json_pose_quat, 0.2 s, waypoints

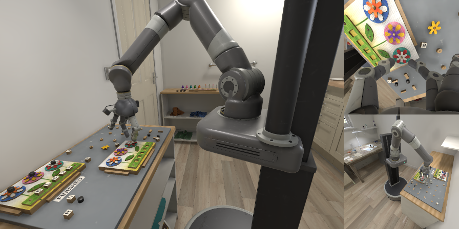R 498 145 86, 0 0 -100, 98 -20 0, 35, tips 0 -30 176, 30 125 157, 0 28 178, -30 122 160. Base. Camera -38 593 401, 52 -79 -32, -84 -54 -5
{"arm": {"position": [0.498, 0.145, 0.086], "rotation": [0.001, 0.773, 0.634, 0.000], "gripper": 0.035, "thumb": [0.000, -0.030, 0.176], "index": [0.030, 0.125, 0.157], "middle": [0.000, 0.028, 0.178], "ring": [-0.030, 0.122, 0.160]}, "base": [0.000, 0.000, 0.000]}

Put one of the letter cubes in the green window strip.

{"arm": {"position": [0.486, 0.126, 0.096], "rotation": [0.002, 0.831, 0.557, 0.002], "gripper": 0.028, "thumb": [0.000, -0.027, 0.176], "middle": [0.000, 0.025, 0.178], "ring": [-0.030, 0.125, 0.157]}, "base": [0.000, 0.000, -0.001]}
